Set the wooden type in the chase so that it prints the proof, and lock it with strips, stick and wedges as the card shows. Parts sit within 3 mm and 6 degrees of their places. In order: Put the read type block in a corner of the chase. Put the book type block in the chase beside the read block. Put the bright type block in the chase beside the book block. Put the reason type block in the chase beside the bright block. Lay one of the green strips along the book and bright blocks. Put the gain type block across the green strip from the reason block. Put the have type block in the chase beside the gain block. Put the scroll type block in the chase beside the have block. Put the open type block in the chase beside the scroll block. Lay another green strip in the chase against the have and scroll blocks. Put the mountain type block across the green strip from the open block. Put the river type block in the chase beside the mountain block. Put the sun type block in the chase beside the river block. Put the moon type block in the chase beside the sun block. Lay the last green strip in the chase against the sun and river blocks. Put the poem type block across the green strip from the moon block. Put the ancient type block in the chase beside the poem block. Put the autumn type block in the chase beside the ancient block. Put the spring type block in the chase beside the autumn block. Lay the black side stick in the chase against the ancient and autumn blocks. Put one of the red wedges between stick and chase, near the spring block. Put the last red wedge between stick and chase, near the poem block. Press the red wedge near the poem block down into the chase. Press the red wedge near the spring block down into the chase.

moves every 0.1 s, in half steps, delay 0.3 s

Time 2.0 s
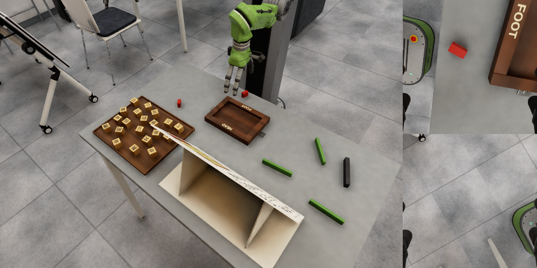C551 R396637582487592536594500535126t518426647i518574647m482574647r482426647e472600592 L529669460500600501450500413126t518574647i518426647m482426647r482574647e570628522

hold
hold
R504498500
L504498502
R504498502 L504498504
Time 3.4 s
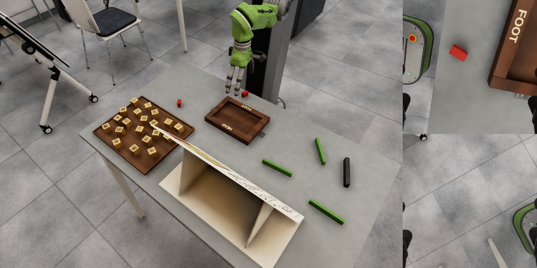C551 R397638578486592535592500538126t518426647i518574647m482574647r482426647e475600587 L533669459501600499453500412126t518574647i518426647m482426647r482574647e576628520

B495556568
B495554566
B496548559
B497539548
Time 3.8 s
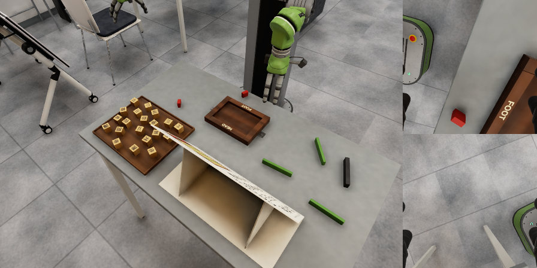C551 R416637543480592533586500551126t518426647i518574647m482574647r482426647e490600566 L568669444500600500466500406126t518574647i518426647m482426647r482574647e597628513

B498526533
B499512516
B503502505
B511496502
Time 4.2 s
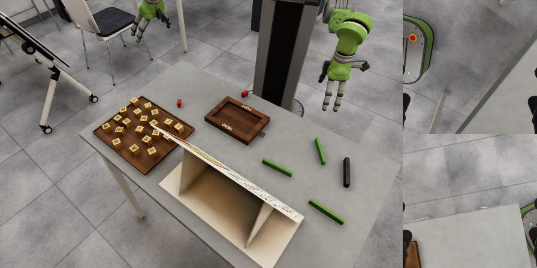C551 R448636503474592529575500566126t518426647i518574647m482574647r482426647e515600538 L615670435499600500484500401126t518574647i518426647m482426647r482574647e631628508

B521493505
B530491508
B538489511
L502504494 B544487513
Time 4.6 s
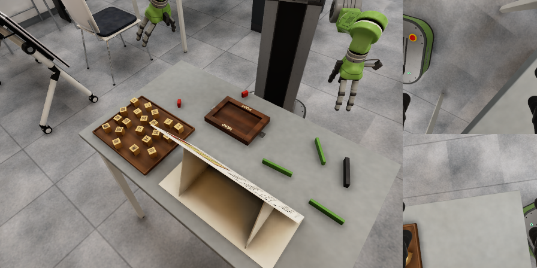C551 R448637499473592528574500568126t518426647i518574647m482574647r482426647e514600536 L617669434500600500486500401126t518574647i518426647m482426647r482574647e631628506

B548486514
B551485514
B552485514
B552485515
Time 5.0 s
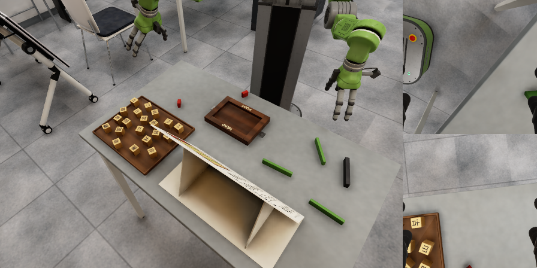C551 R440637478472592528571500570126t518426647i518574647m482574647r482426647e503600515 L610669419500600500490500401126t518574647i518426647m482426647r482574647e621628490

B549486514
B545487513
B539489511
B531491509
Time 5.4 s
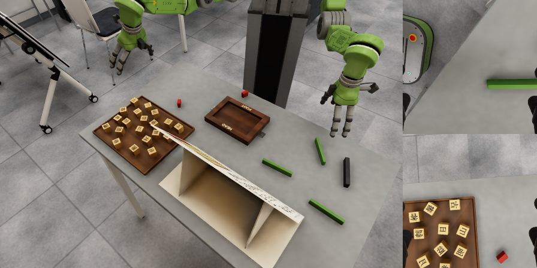C551 R430637456472592527568500573126t518426647i518574647m482574647r482426647e494600498 L603669404500600500494500400126t518574647i518426647m482426647r482574647e612628478

B523493507
B514495504
hold
hold
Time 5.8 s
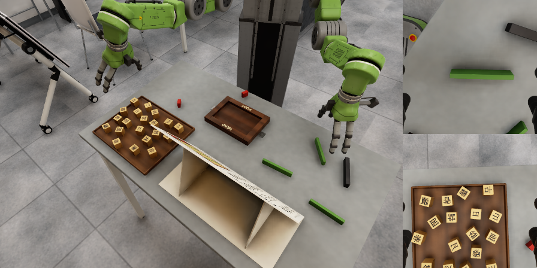C551 R422638434471592526566500576126t518426647i518574647m482574647r482426647e484600479 L597670389500600500497500400126t518574647i518426647m482426647r482574647e604628463

hold
hold
hold
hold
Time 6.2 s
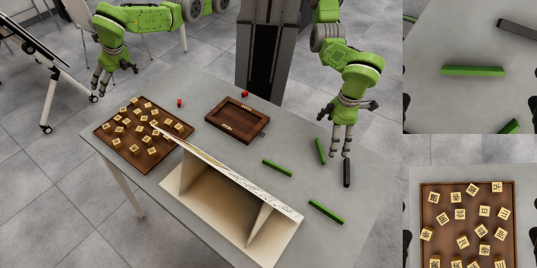C551 R421637432471592525565500576126t518426647i518574647m482574647r482426647e484600477 L596669387500600500498500400126t518574647i518426647m482426647r482574647e603628462

hold
hold
hold
hold
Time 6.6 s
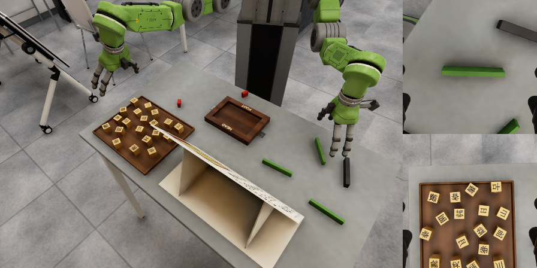C551 R422637432471592525565500576126t518426647i518574647m482574647r482426647e483600477 L596669387500600500498500400126t518574647i518426647m482426647r482574647e603628461

Rt500490495i500508496m500502498r500498498
Rt500488493m500493502r500507502
Rt500488493i500508496m500491503r500509503
Rt500488493i500508496
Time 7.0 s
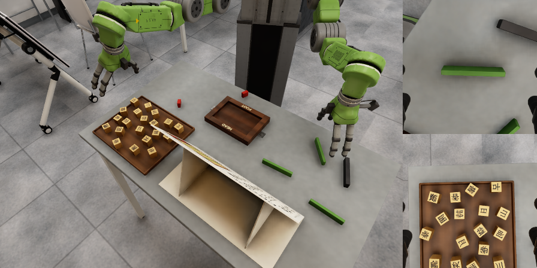C551 R422637433471592525565500576126t518426647i518574647m482574647r482426647e483600477 L596669388500600500498500400126t518574647i518426647m482426647r482574647e603628461

Rt500491494i500508496m500491503r500509503
Rt500493494i500508495m500491502r500509502
Rt500494495i500508495m500491502r500509502
Rt500497498i500508495m500491502r500509502
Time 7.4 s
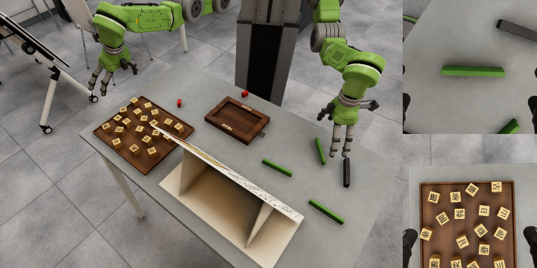C551 R422637432471592525565500576126t518410638i518584642m482566649r482434649e483600477 L596669387500600500498500400126t518574647i518426647m482426647r482574647e603628461

Rt500500501i500508495m500491502r500509502
Rt500501500i500507494m500491501r500509501
Rt500499499i500507494m500491501r500509501
Ri500507495m500491501r500509501
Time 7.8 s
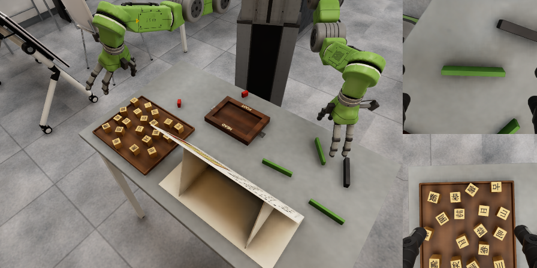C551 R422637432471592525565500576126t518404633i518592637m482557651r482443651e483600477 L596669387500600500498500400126t518574647i518426647m482426647r482574647e603628461

Rt500501501i500503498m500491501r500509501 Lt500507497i500493497m500498499r500502499
Rt500501501i500502499m500493500r500507500 Lt500512493i500492496m500504501r500496501
Ri500501499 Lt500512493i500492496m500509503r500491503
Rm500497499r500503499 Lt500512493i500492496
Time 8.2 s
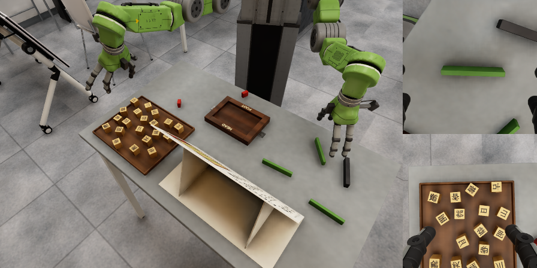C551 R422637432471592525565500576126t518403632i518602629m482546653r482454653e483600477 L596669387500600500498500400126t518574647i518426647m482426647r482574647e603628461

Ri500502497m500497499r500503499 Lt500510494i500492496m500509503r500491503
Ri500503497 Lt500508494i500492495m500509502r500491502
Ri500503497m500497499r500503499 Lt500507494i500492495m500509502r500491502
Rm500497499r500503499 Li500492495m500509502r500491502
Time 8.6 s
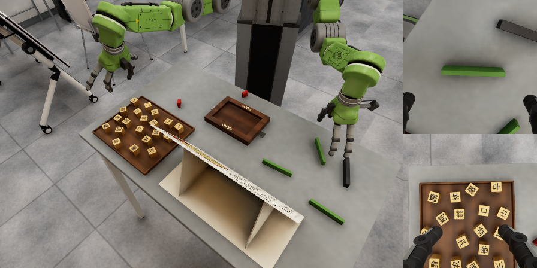C551 R422637432471592525565500576126t518405634i518601631m482539652r482461652e483600477 L596669387500600500498500400126t518589638i518416642m482433649r482567649e603628461

Rt500501500m500497499r500503499 Lt500501499i500492495m500509502r500491502
Rt500501501m500497499r500503499 Li500493494m500509501r500491501
Rm500497499r500503499 Li500494495m500509501r500491501
Rt500502501m500497499r500503499 Li500494495m500509501r500491501
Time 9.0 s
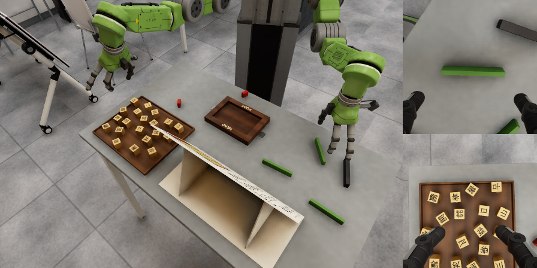C551 R422637432471592525565500576126t518405634i518601631m482535651r482465651e483600477 L596669387500600500498500400126t518597632i518406636m482443651r482557651e603628461

Rt500500501m500497499r500503499 Lm500509500r500491500
R500500502m500497499r500503499 Li500497497m500508500r500492500
R492510500498502498500t500500501m500497499r500503499 Lt500499501i500499499m500506500r500494500
R482526496494506494500t500497498m500497499r500503499 Lm500505500r500495500
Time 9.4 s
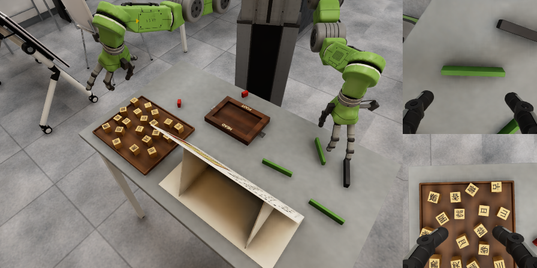C551 R422637432471592525565500576126t518406635i518601631m482532650r482468650e483600477 L596669387500600500498500400126t518596633i518398630m482453653r482547653e603628461

R464554493488512488500t500496497m500497499r500503499 Lm500504499r500496499
R446578489484516482500
R432600485478520478500t500497498m500498499r500502499 Lm500503499r500497499
R424614484474524479500m500498499r500502499 Lm500503499r500497499
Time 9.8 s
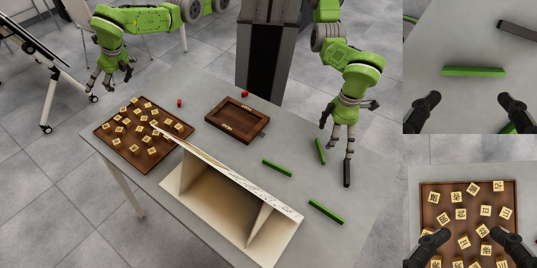C551 R419641431474594524568500574126t518405634i518601631m482529649r482471649e479603475 L597669387500600500498500400126t518595634i518396628m482461652r482539652e603628461

R428614485472522483500t500498499m500498499r500502499 Lm500504499r500496499
R440600487474520487500t500497498m500498499r500502499 Lt500500501
R460570491480514490500t500496497 Lm500504499r500496499
R476542494486508496500m500499499r500501499
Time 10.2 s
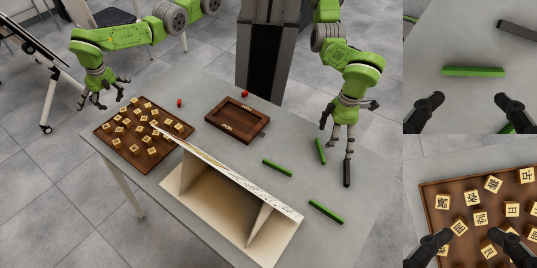C551 R405664427493599512578498562126t518401632i518601631m482526648r482474648e464611472 L596669387500600500498500400126t518595634i518396628m482465651r482535651e603628461

R490518498490504500500t500498497 Lt500503498m500503499r500497499
Rt500499499 Lt500504497m500503499r500497499
Rt500501500
R502498502t500502502 Lt500503498m500502499r500498499
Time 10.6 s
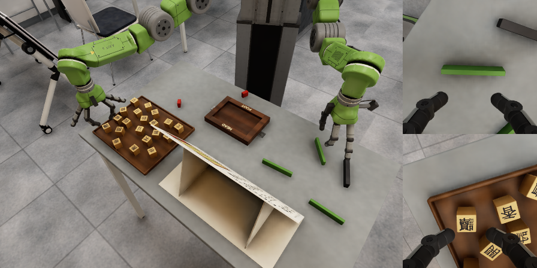C551 R397678425501600501583499555126t518397629i518601631m482525647r482475647e457612473 L596669387500600500498500400126t518595635i518396628m482469650r482531650e603628461

R502500502t500501501 Lm500502499r500498499
R502508500t500501501 Lt500502499m500502499r500498499
R504516496t500499500 Lt500503498m500502499r500498499
R504522496500498502500 Lt500503497m500502499r500498499
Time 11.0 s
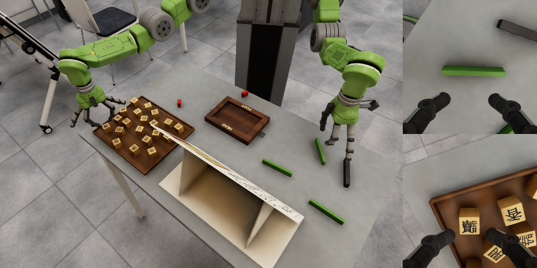C551 R396678425500600500584500555126t518398629i518601631m482524646r482476647e457613473 L596669387500600500498500400126t518599632i518396628m482471649r482529649e603628461

R504524500t500499499 Lt500503497m500502499r500498499
R502520502500500500500t500499498 Lm500502499r500498499
R502510502t500499499 Lt500500499
R502502502t500501500 Lt500499500
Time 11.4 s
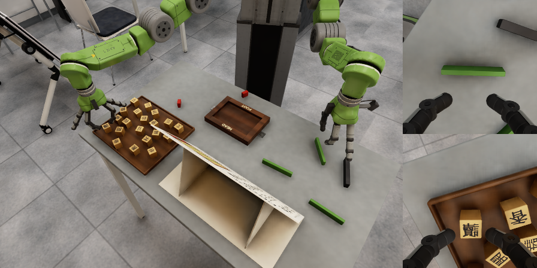C551 R397682424500600500583500555126t518397629i518601631m482524646r482476646e457613472 L596669387500600500498500400126t518602630i518396628m482473648r482527648e603628461

Rt500502502 Lt500499501
R502498502t500501501 Lt500498502
Rt500501501
Rt500506505m500496500r500504500 Lt500499500
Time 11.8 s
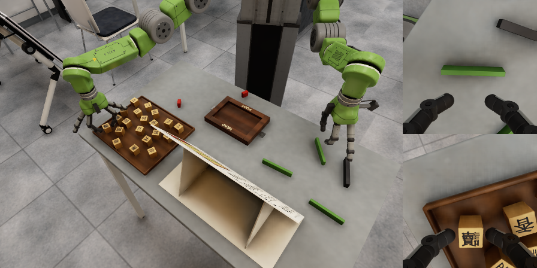C551 R397685424500600500583500555126t518397628i518601631m482524646r482476647e457614472 L596669387500600500498500400126t518603628i518396628m482475647r482525647e603628461

Rt500499500m500496501r500504501 Lt500500501
Rt500499500 Lt500500501
Rt500497497m500495500r500505500 Lt500499501
Rt500497497m500495499r500505499 Lt500501499
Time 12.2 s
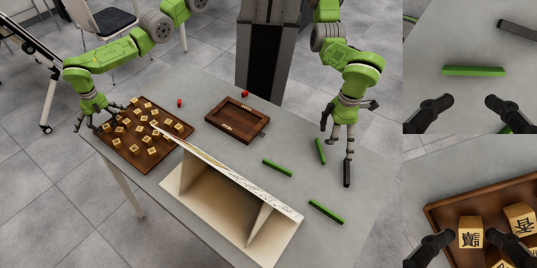C551 R397685424500600500583500555126t518401631i518601631m482523647r482477647e457614472 L596669387500600500498500400126t518601630i518396628m482475647r482525647e603628461

Rt500498498m500495499 Lt500502498
Rt500499499m500493498r500507498 Lt500502498
hold
Rm500493498
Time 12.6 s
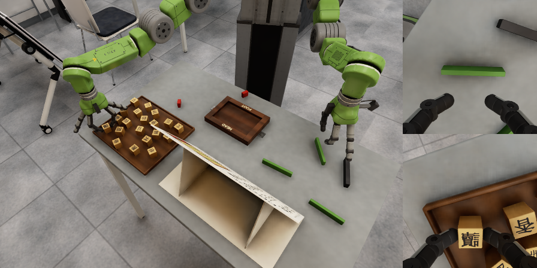C551 R397685424500600500583500555126t518397628i518601631m482520647r482480647e457614472 L596669387500600500498500400126t518602630i518396628m482475647r482525647e603628461

Rr500507498
Rm500492498 Lt500499501
Rr500508498
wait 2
Lt500501500
hold
Lt500501499
R504496502 Lt500502499
Lt500501499
